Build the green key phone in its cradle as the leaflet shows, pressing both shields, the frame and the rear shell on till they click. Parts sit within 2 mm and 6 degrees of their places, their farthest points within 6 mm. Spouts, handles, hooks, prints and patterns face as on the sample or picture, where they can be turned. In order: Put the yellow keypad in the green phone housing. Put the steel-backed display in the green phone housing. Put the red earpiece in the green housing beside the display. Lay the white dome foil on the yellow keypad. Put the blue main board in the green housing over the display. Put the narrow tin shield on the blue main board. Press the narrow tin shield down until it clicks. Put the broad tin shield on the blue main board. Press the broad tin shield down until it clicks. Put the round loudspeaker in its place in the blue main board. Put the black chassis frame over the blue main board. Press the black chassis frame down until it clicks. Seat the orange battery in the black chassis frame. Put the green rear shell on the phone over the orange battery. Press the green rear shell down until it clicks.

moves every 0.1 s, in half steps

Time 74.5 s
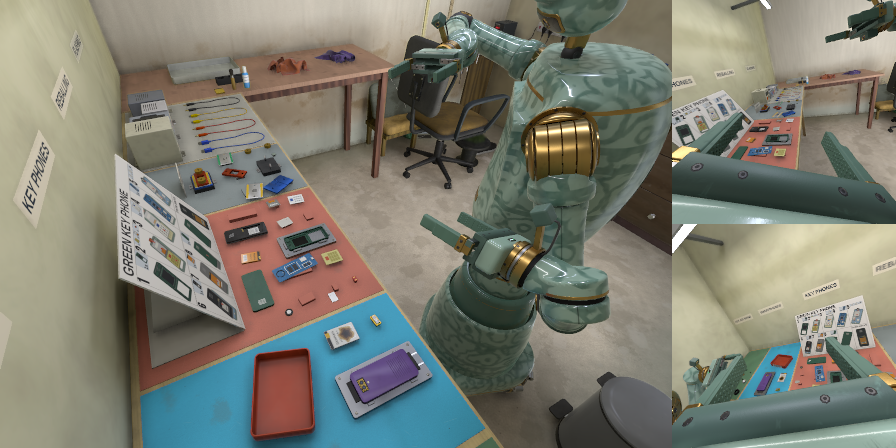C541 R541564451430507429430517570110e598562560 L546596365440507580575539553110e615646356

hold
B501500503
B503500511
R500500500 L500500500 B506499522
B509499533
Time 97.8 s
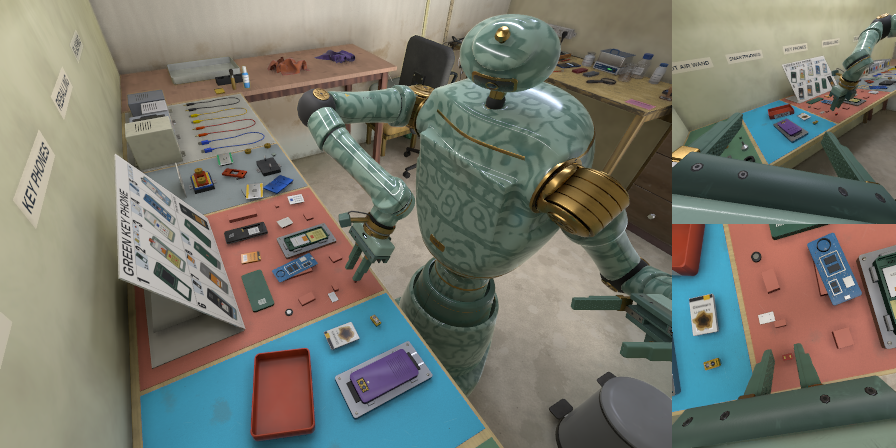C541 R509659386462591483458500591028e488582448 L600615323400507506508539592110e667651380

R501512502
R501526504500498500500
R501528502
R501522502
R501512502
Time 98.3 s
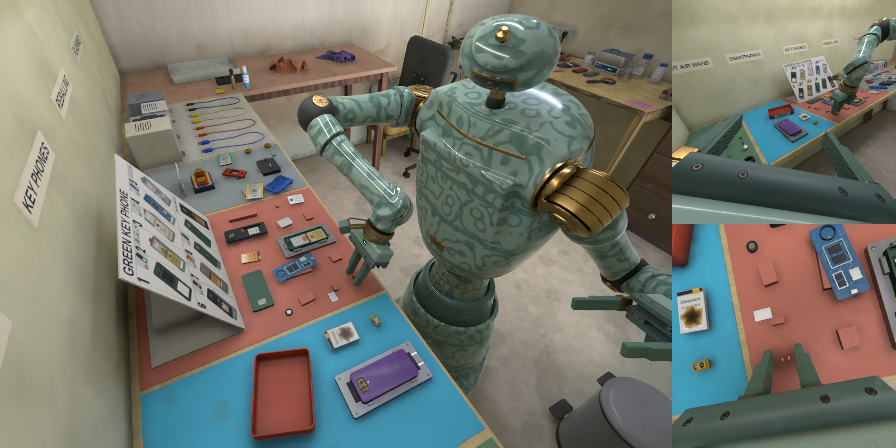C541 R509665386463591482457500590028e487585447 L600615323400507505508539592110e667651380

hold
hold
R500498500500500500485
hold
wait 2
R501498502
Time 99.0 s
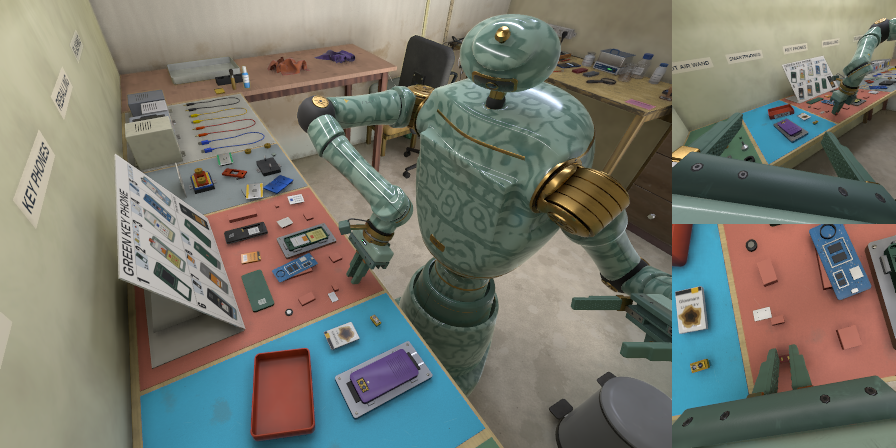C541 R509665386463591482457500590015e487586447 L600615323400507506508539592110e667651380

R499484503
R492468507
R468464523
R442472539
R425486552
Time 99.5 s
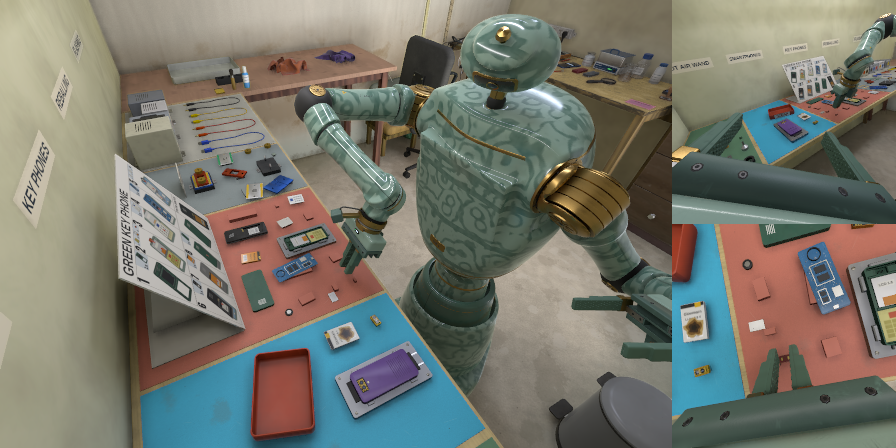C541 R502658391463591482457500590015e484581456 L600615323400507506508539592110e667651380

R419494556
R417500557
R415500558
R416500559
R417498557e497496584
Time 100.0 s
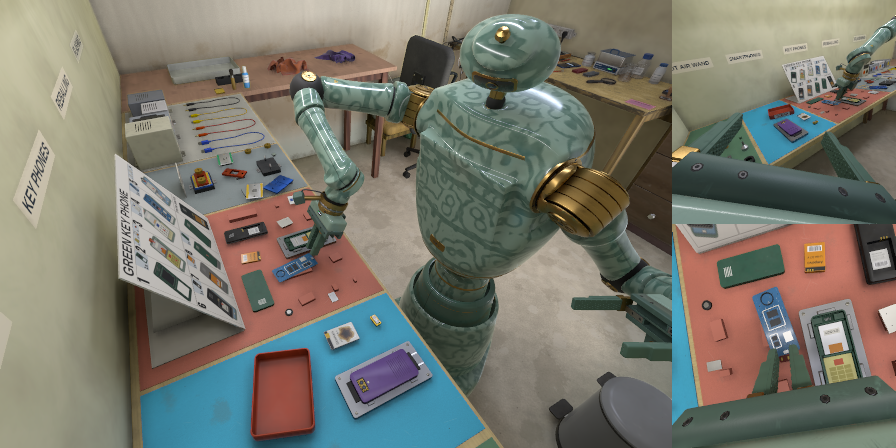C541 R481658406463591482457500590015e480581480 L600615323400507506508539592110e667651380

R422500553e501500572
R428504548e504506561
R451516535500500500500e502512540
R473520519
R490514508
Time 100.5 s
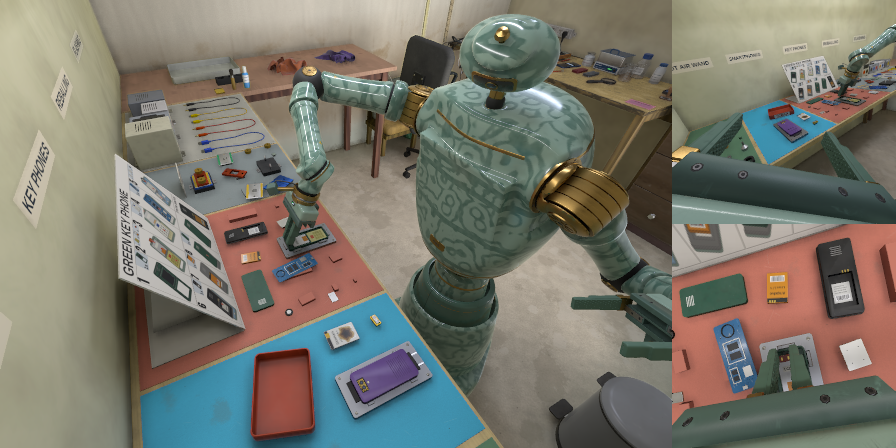C541 R465661417463591482457500590015e480583493 L600615324400507506508539592110e667651380

R497504503
hold
hold
hold
R499506498
R497512497500502500500
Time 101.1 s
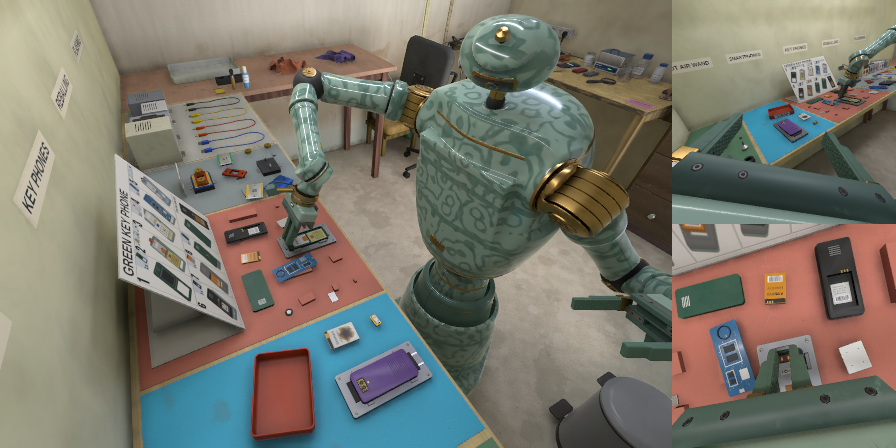C541 R465662417463591482457500590015e480584493 L600615323400507506508539592110e667651380

hold
hold
hold
R503500501
R504500500500498500500
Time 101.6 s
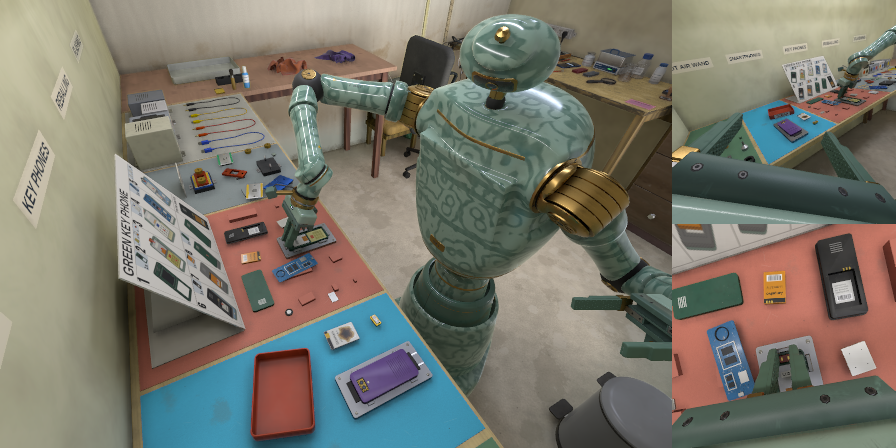C541 R465663417463591482458500591015e480585493 L600615323400507506508539592110e667651380

hold
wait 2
R498500501
R499500503499500503500
hold
R501498502500500500500
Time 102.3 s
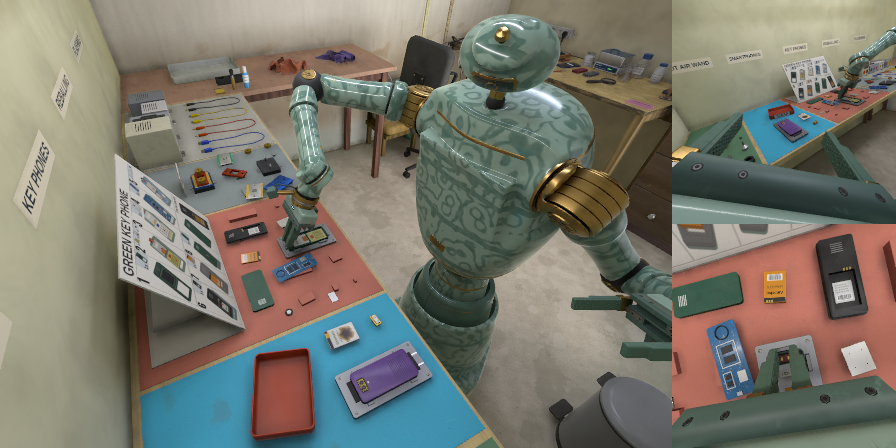C541 R465663417462591482457500590015e480585493 L600615323400507506508539592110e667651380

hold
hold
R500500500
hold
R500500500500500500505
hold
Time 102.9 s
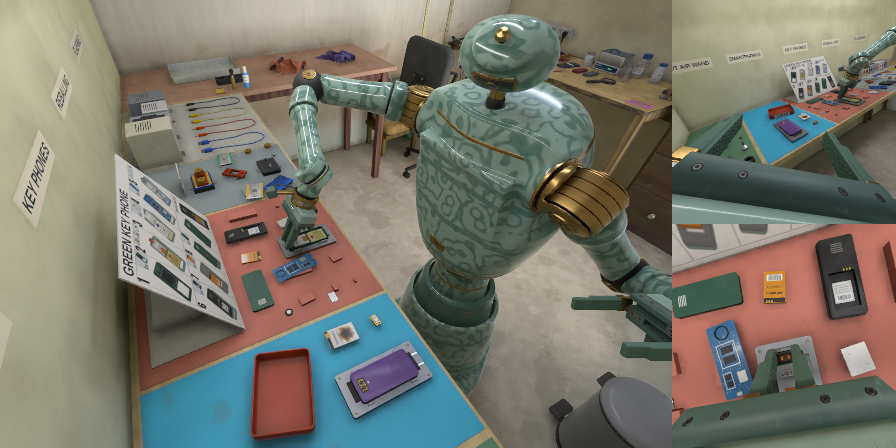C541 R465663417462591482457500590021e480585493 L600615323400507506508539592110e667651380

hold
hold
hold
hold
R500484506
R502470516500500500533
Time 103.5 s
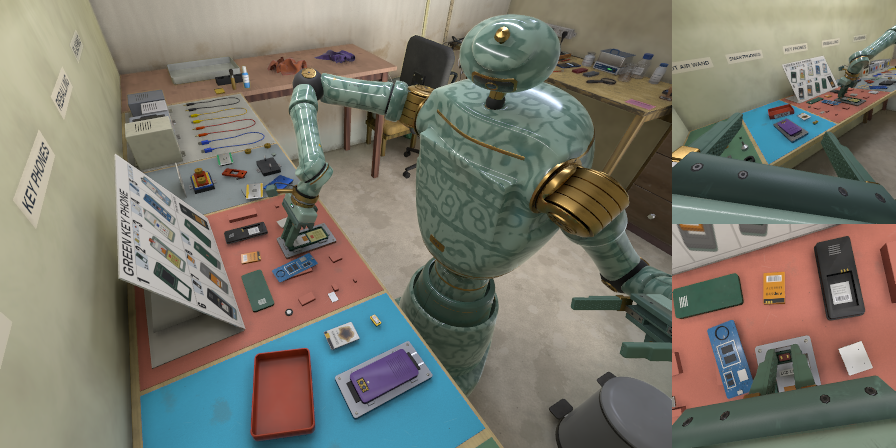C541 R465661418462591482457500590020e480584494 L600615323400507506508539592110e667651380

R504470544500502500500
R505480571500504500500
R503490588500508500500
R504496595501508497500e531500589
R504500597501508497500e538502590
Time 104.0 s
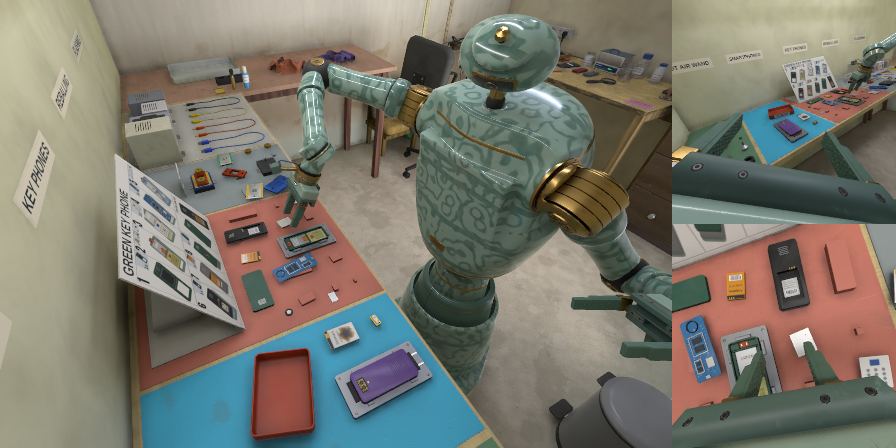C541 R466658437462591484461501592053e486582512 L600615323400507506508539592110e667651380

R506500596501510497500
R506502596502510499500
R505502594502508499500
R506506590501508497500e567544586
R504508584501506497500e569550575
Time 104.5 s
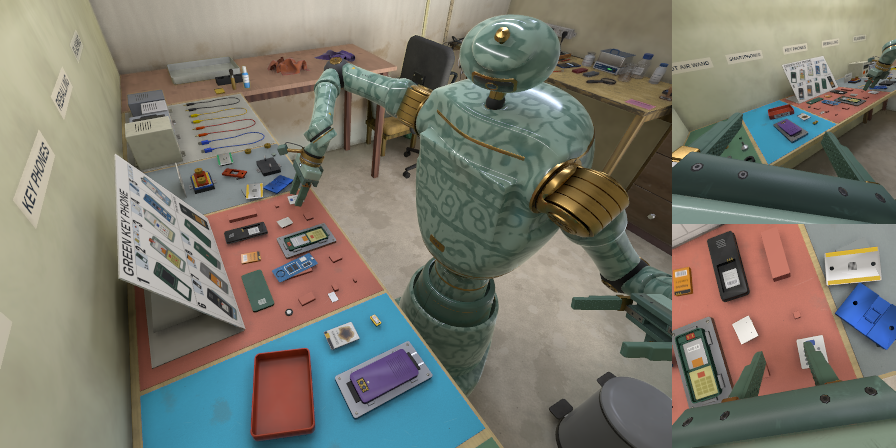C541 R467658462463592487469501595053e500589536 L600615323400507506508539592110e667651380

R502508568502504499500
R502506546
R501502521500502500500
hold
hold
R500500500
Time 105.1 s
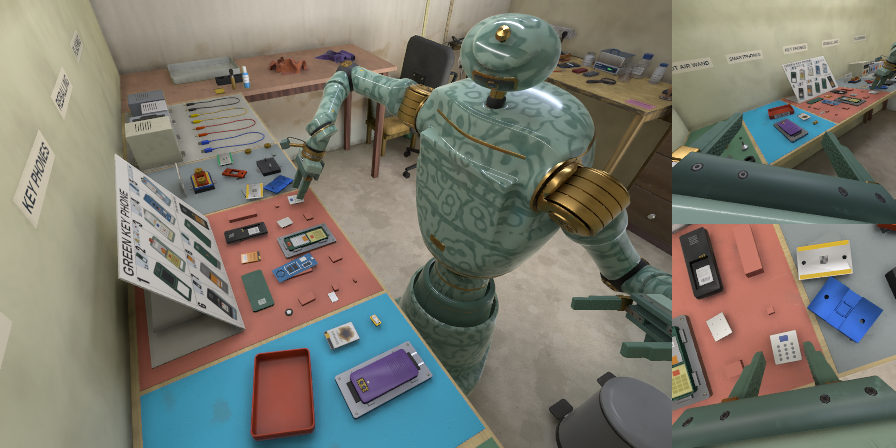C541 R468660470463592487470501595053e509594544 L600615323400507506508539592110e667651380

hold
hold
R499514503
R499526503
R501528502
R500520500501500502500
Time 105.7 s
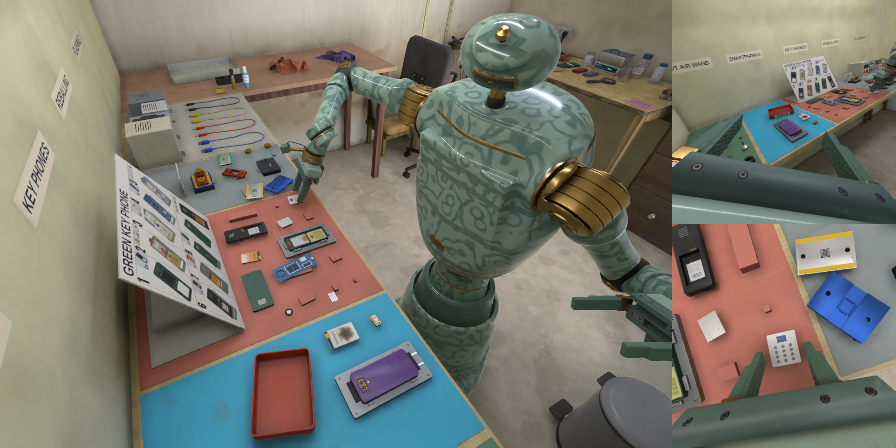C541 R468664470463592488470501595053e509595544 L600615323400507506508539592110e667651380

R502512499
hold
hold
hold
R500498500500500500487
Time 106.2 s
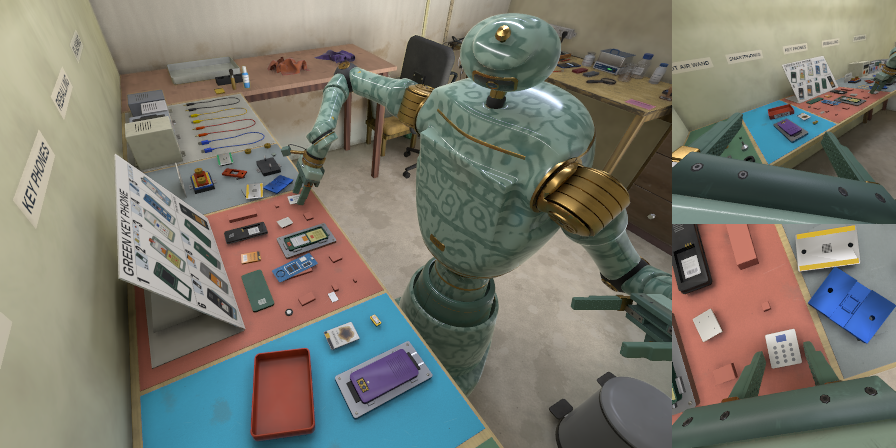C541 R468665470462592488470500595049e508595543 L600615323400507506508539592110e667651380

hold
hold
R500500500500500500497
R500492500
R502476499500500500496
R509462484501500497508
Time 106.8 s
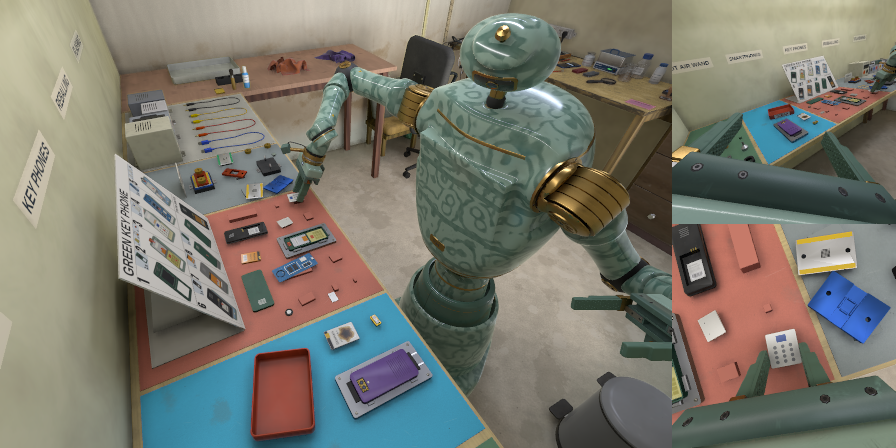C541 R468662470462592488470500596041e509595544 L600615323400507506508539592110e667651380

R519460459502498495500
R527472434502494495500
R533486422504492492500e434466433
R536498418503490490500e434466420
R535500416503490490500e438472414
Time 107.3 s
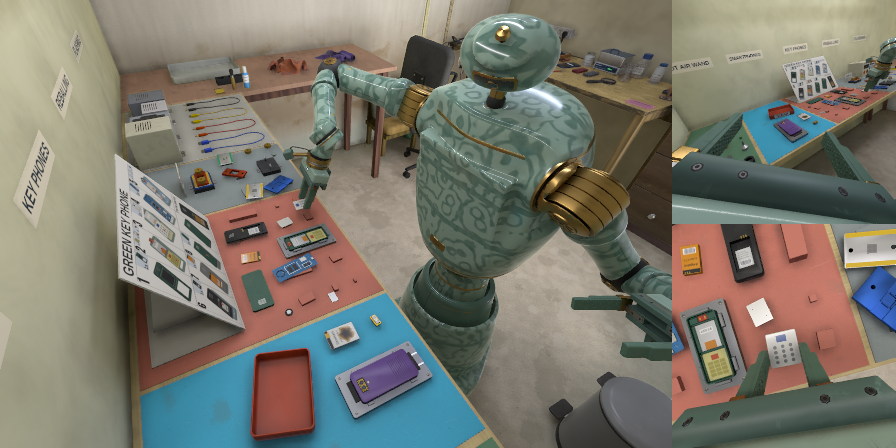C541 R475658452469594489465500594041e495588530 L600615323400507505508539592110e667651381

R537500416503490490500e444480414
R537500416503490490500e451484409
R536502418503490490500e459488408
R535504423504492492500
R528510438502494495500
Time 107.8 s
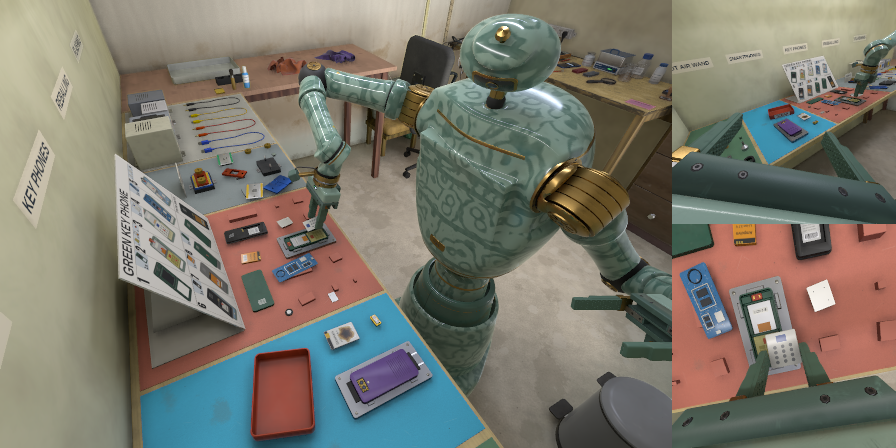C541 R484658430477597490457499590041e483584506 L600615323400507505508539592110e667651380

R518518461
R506518483
R502510495497500499500
hold
hold
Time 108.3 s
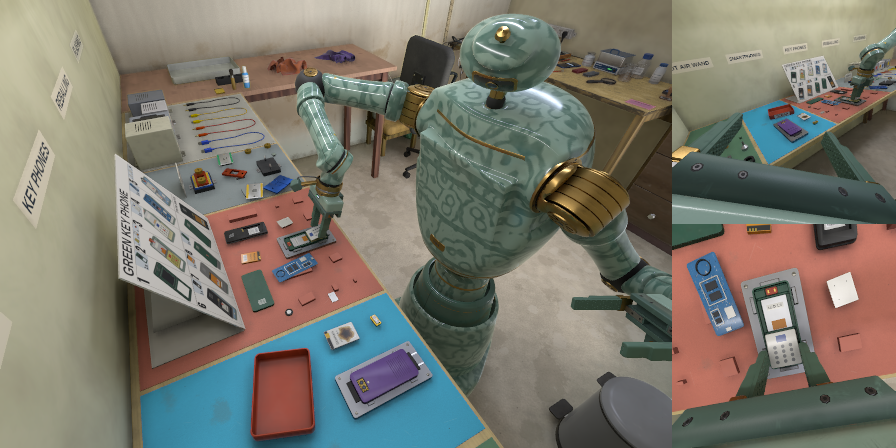C541 R486661427478597489457500590041e481586500 L600615323400507505508539592110e667651380

R501506502502500499500
R501510504
R501508502
hold
R500500500
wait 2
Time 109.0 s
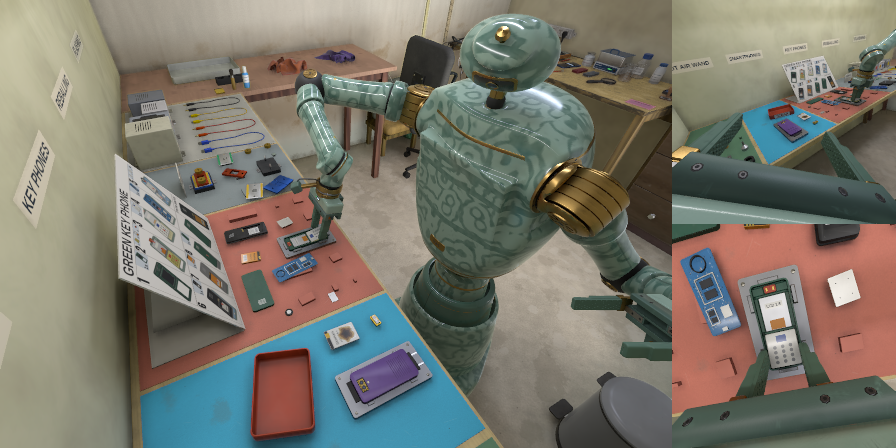C541 R486663427478597490457500590041e481587499 L600615323400507506508539592110e667651380

R500500500499498498510
R500500500499498498505
R501498502500500500500
R501498502
hold
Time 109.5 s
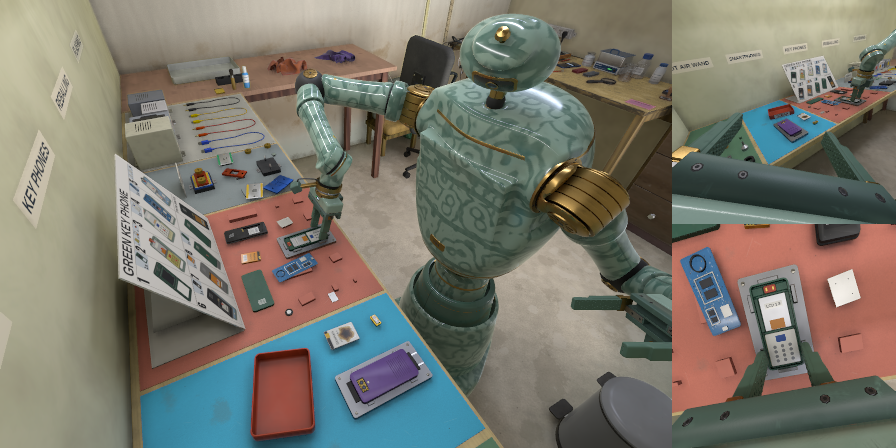C541 R486663427479597490456500590046e481587500 L600615323400507506508539592110e667651380

hold
R496484491
R490472478499498503508
R476472453496494508500
R465484430493492511500
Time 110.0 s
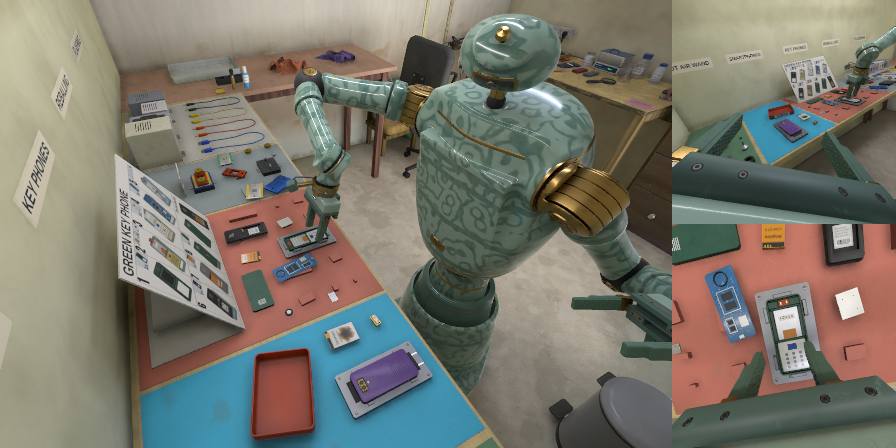C541 R482658420476596487454500589054e481585496 L600615323400507505508539592110e667651380

R459492419492490514500
R458496417489488517500
R459498419489488517500e497502446
R460500423490490514500
R468502437492492512500
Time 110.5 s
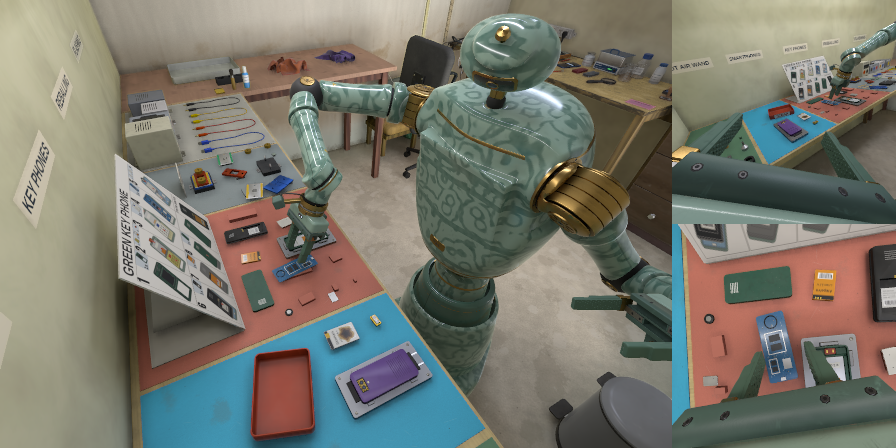C541 R472658402466592479446500584054e479586481 L600615323400507505508539592110e667651380

R477502455
R487502477497498503500
hold
hold
hold
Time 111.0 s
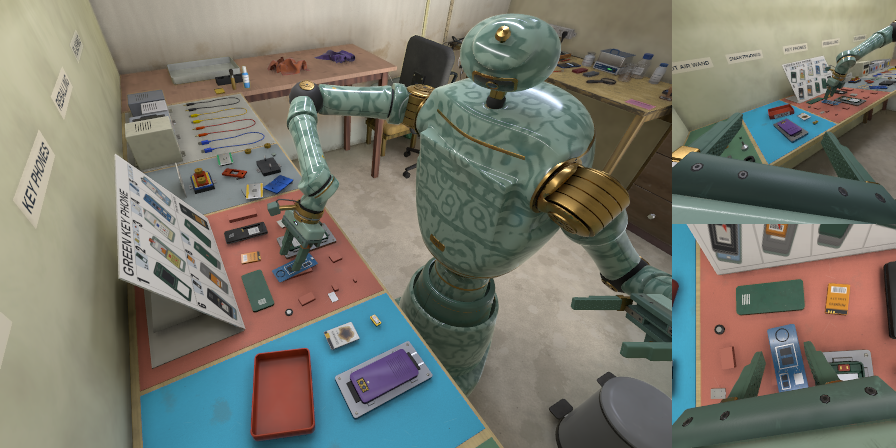C541 R469658395464590476445500583054e479587477 L600615323400507505508539592110e667651380

R503514501
R503528501498500501500
R501532502
R500524500
R500514500
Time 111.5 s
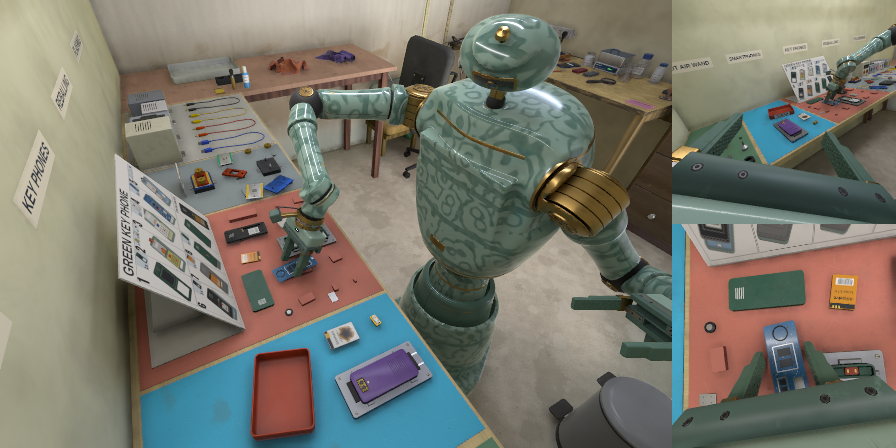C541 R469664396464590475445501583054e479591477 L600615323400507505508539592110e667651380

hold
hold
hold
R502498499500500500489
hold
R498498505
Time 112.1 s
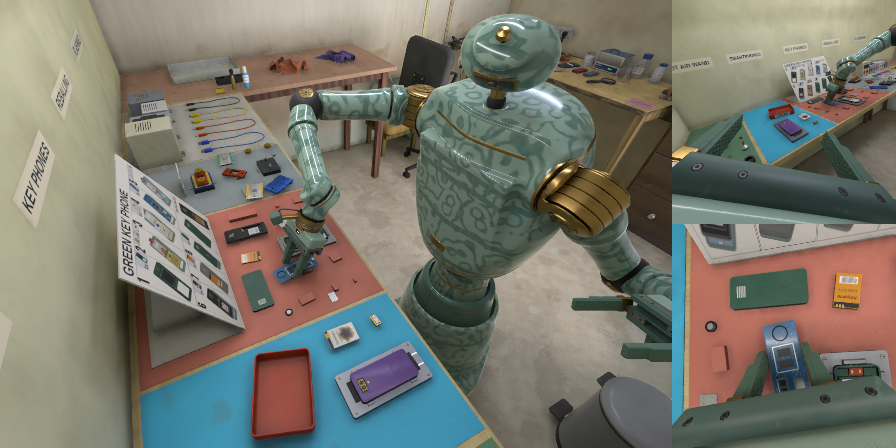C541 R470665395464590475444501583046e479591476 L600615323400507505508539592110e667651380

hold
R498490507
R499474509
R503464520502502499500
R507464542504506499500
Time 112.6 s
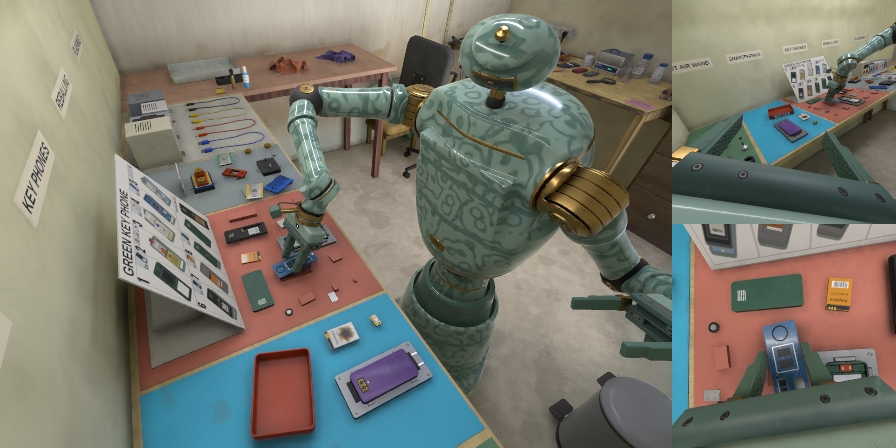C541 R470661397464590475445501584046e479589479 L600615323400507506508539592110e667651380

R512472566503510497500
R515486580504512494500
R516500584504514494500
R517506579504514494500e507492559
R513512563502510495500
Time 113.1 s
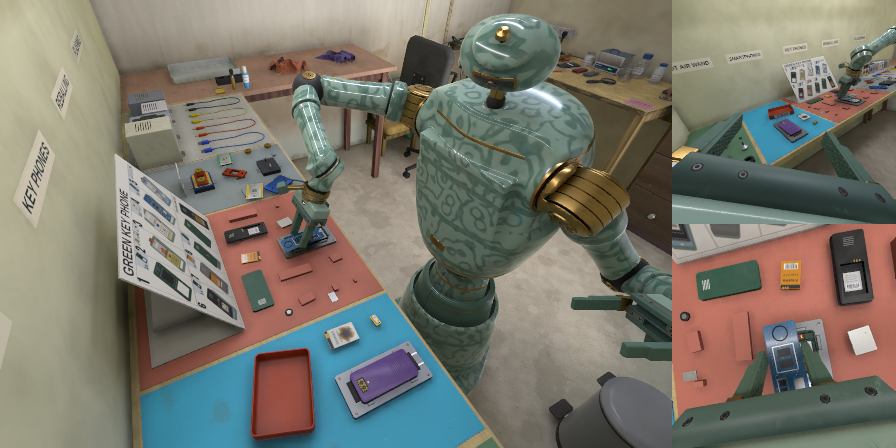C541 R473658416465592481454501589046e480585494 L600615323400507506508539592110e667651380

R508520540
R503520520
R501510508502500499500
hold
R502498499
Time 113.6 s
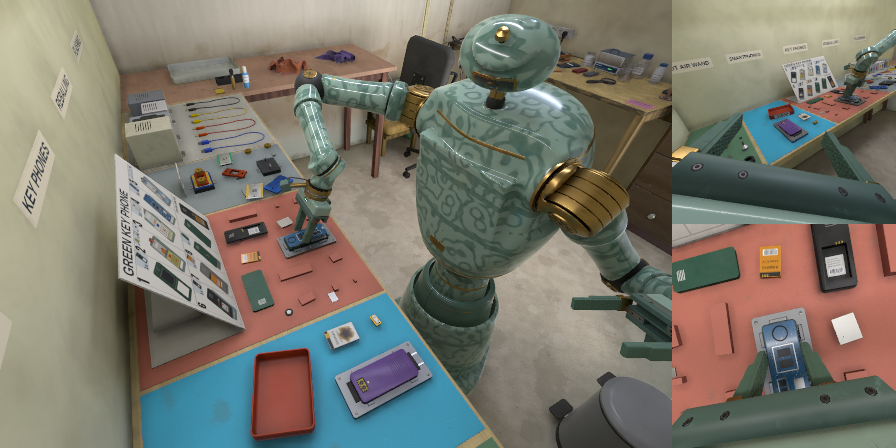C541 R474661422466593483456500590046e481587498 L600615323400507506508539592110e667651380

hold
hold
hold
R500506500500502500500
R500512500499504498500
R500510500
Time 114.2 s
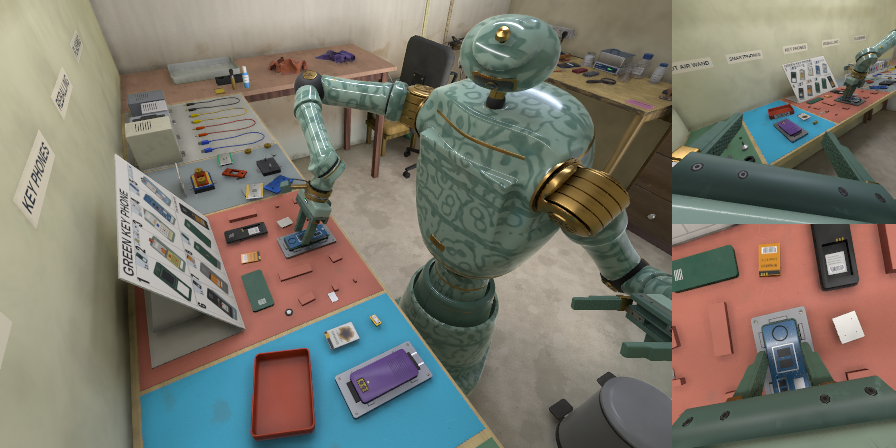C541 R475662421467593484457501590046e481587498 L600615323400507506508539592110e667651380

hold
hold
R500500500500500500505
hold
hold
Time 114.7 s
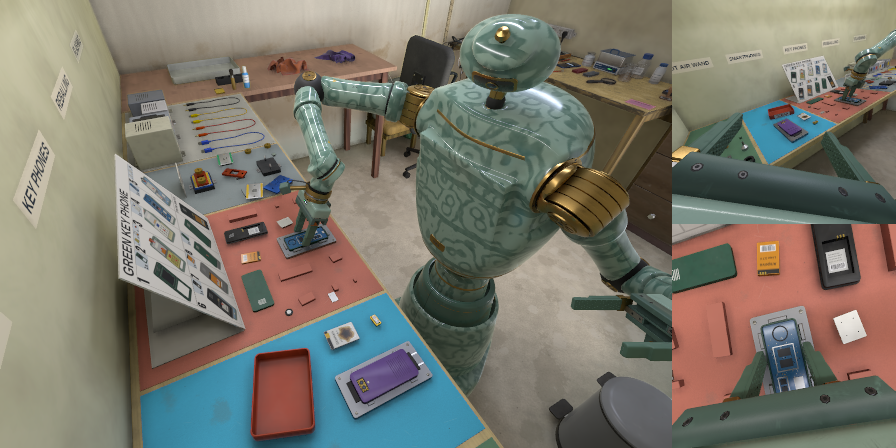C541 R474663421467593483457501590051e480588498 L600615323400507506508539592110e667651380

hold
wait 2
R504484492500496500500
R509470479500490500477
R519472459499474503500
R526484443499458503500
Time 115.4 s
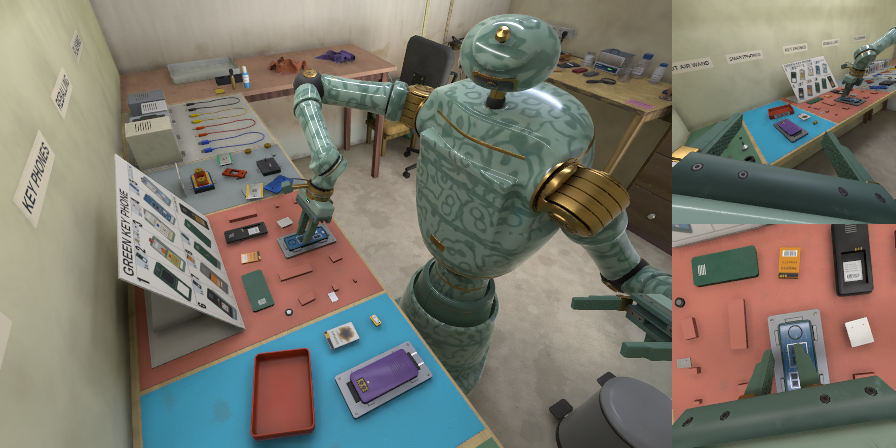C541 R477658415468593479446501584028e480586495 L600615323400507505508539592110e667651380

R527494436499448503500
R528498438499442503500
R528498443496440501500e498498477
R528498445496440501500
R528498445496438501500
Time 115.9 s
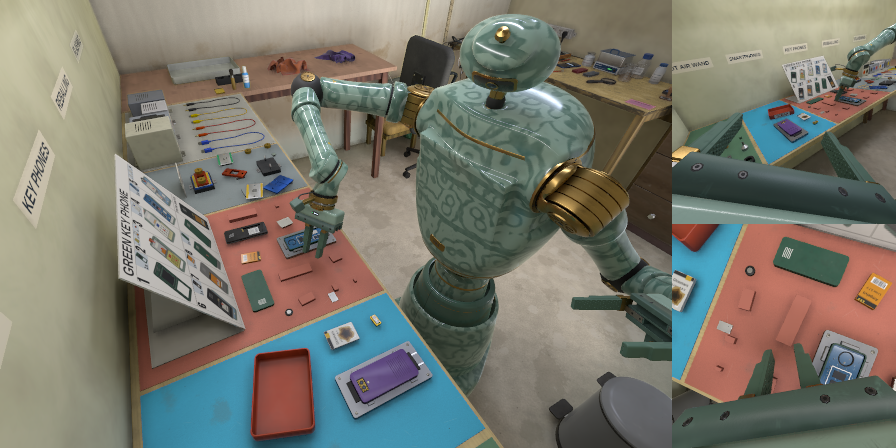C541 R484658400482592464411500546028e479585487 L600615323400507505508539592110e667651380

R527500447496438501500
R528498449496438501500
R528498449496438501500
R529500446496438500500
R531504446496440500500
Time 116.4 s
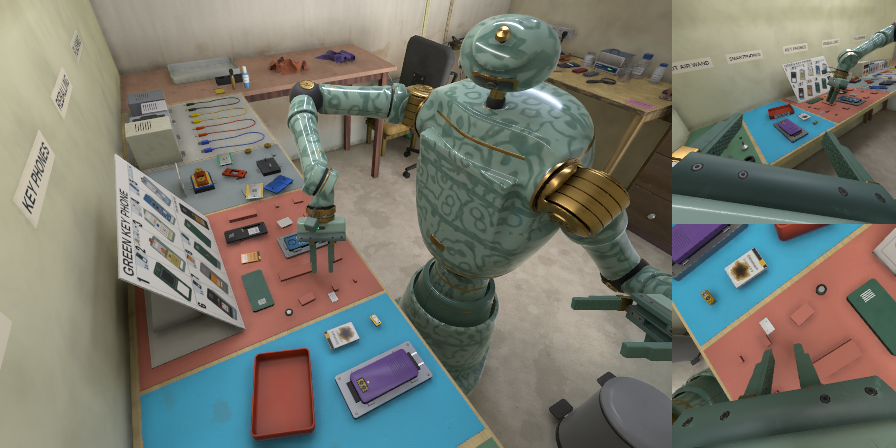C541 R491658386504590457400500491028e479587479 L600615323400507505508539592110e667651380

R530504444496444500500
R531506446497448499500
R525504454498460501500
R519504465498474501500
R508502482498488501500
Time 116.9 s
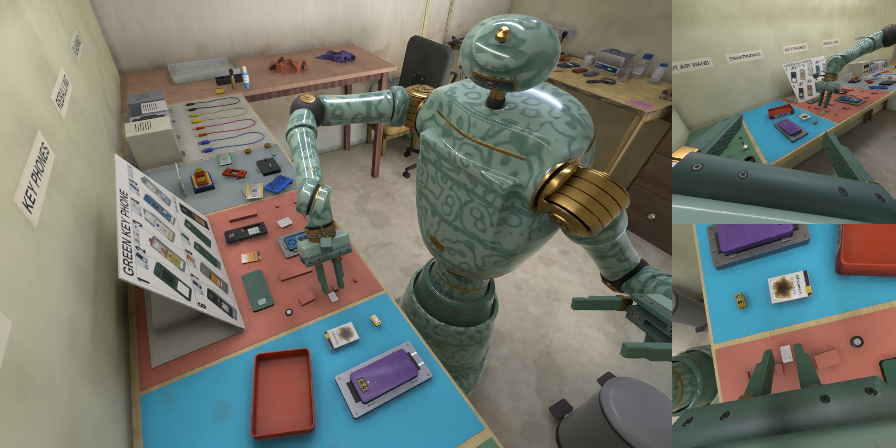C541 R497659374519590460410500457028e480591466 L600615323400507505508539592110e667651380

hold
hold
hold
hold
R502516499
R502530499
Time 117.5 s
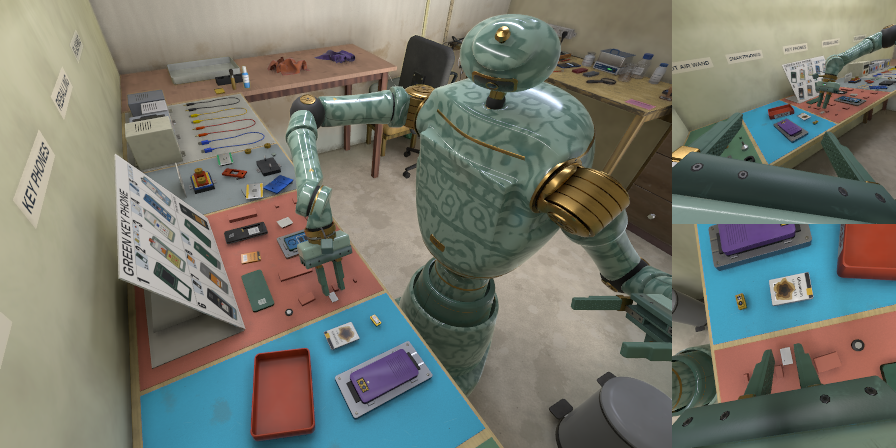C541 R497661373519590460410500457028e480592465 L600615323400507506508539592110e667651380

R502534499
R500526500
R501516502
hold
hold
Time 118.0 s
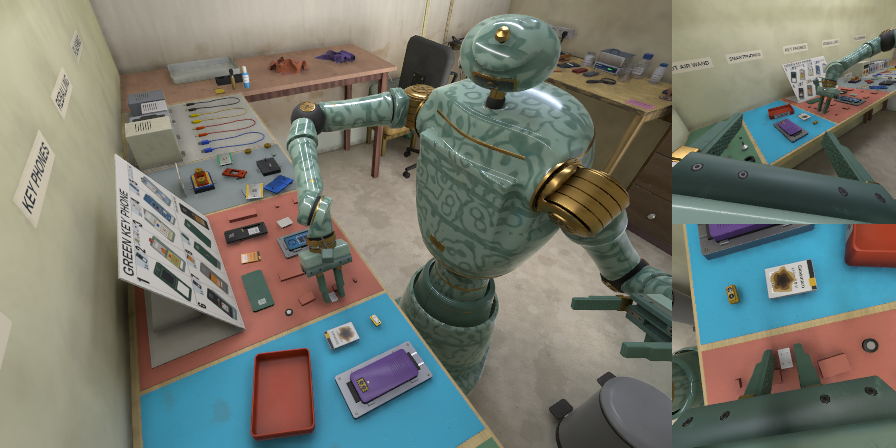C541 R497666373519590460410500457028e481596464 L600615323400507506508539592110e667651380

hold
R500498500500500500486
hold
hold
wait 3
R501490502
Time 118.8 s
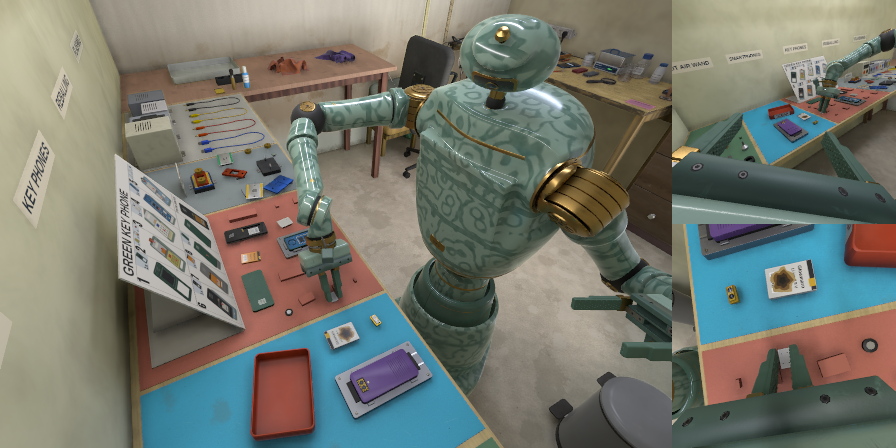C541 R497666373519590460410500457016e481596464 L600615323400507506508539592110e667651380

R501472502
R498458511500510500500
R492456529500526500500
R485466546500540500500e494460552
R482482556500550500500
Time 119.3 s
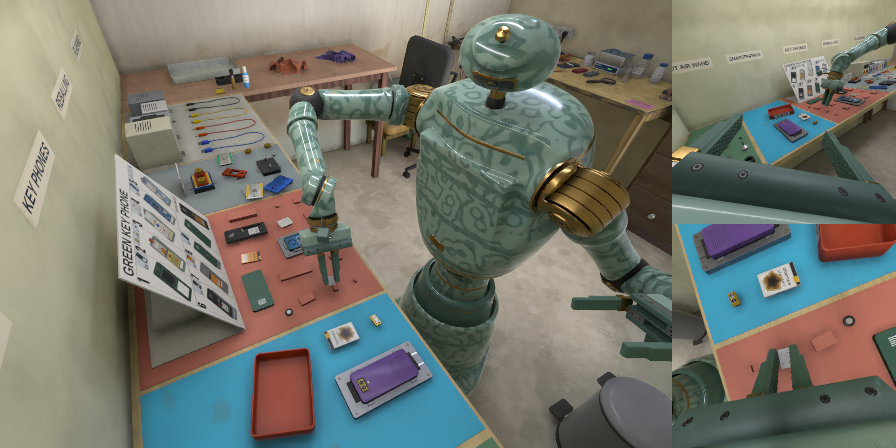C541 R495657380510589457403500476016e480589471 L600615323400507506508539592110e667651380

R483494558500554500500
R482500556500556500500
R482500554500558500500
R484502553501558497500
R484500553501558497500
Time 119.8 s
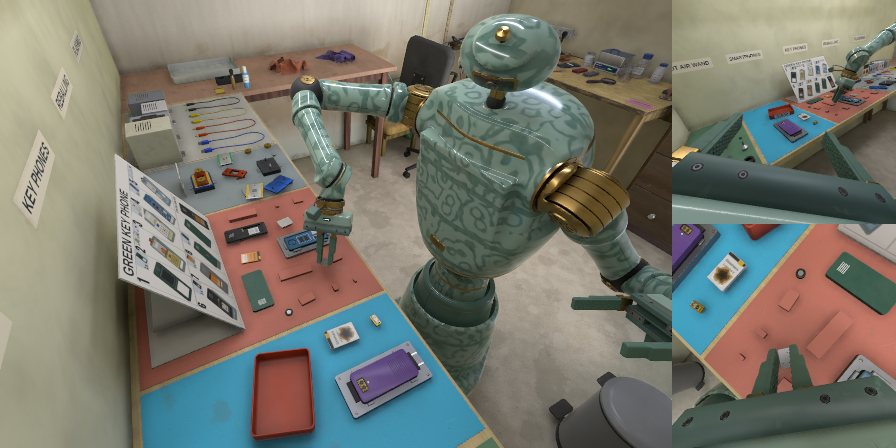C541 R491657393490589456402500522016e479586484 L600615323400507506508539592110e667651380

R484500553502558499500
R484498555500558500500
R484500555500558500500
R483500558500558500500e503492514
R485500561502556499500
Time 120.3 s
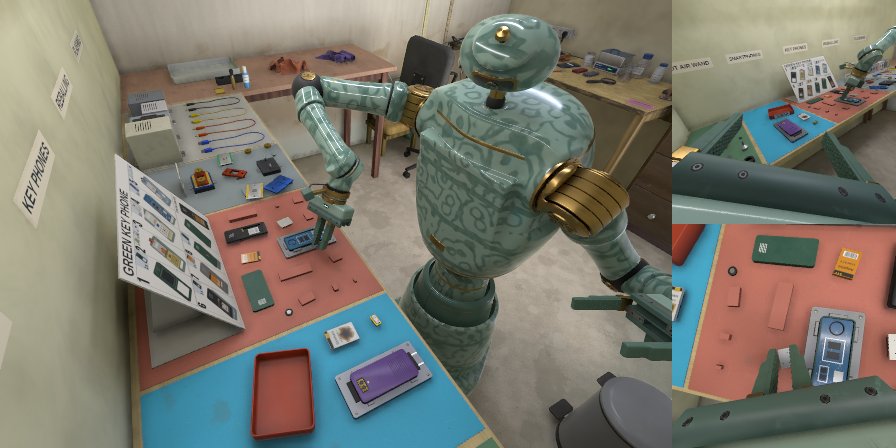C541 R487657409469589468430501571016e480585490 L600615323400507506508539592110e667651380

R485500563502552499500
R486504565502548499500
R487512556501536502500
R491520538501522502500
R495518521502510499500
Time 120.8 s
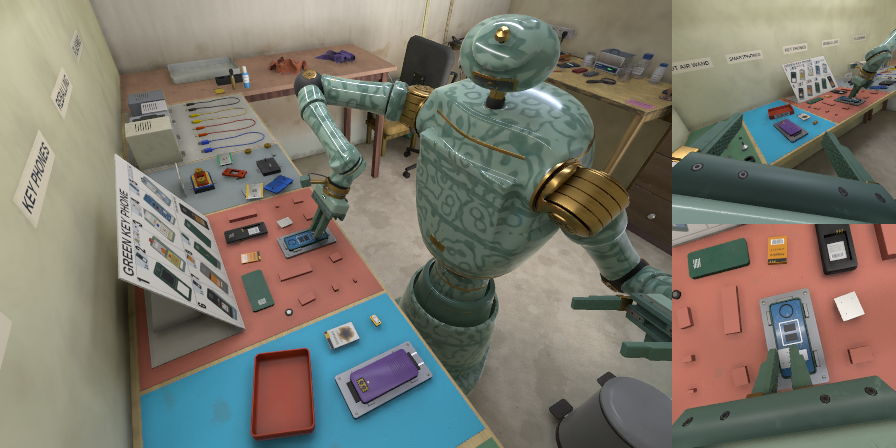C541 R484660423460589480456501590016e480586497 L600615323400507506508539592110e667651380

hold
R501502502500500500500
hold
hold
hold
R502506499
